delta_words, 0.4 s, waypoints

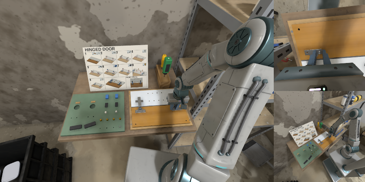R 229 663 415, 0 100 0, -100 0 -8, 20. Base. Camera 687, 0 77 64, 100 0 0

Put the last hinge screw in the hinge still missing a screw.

R up 10 away 1 B500500500
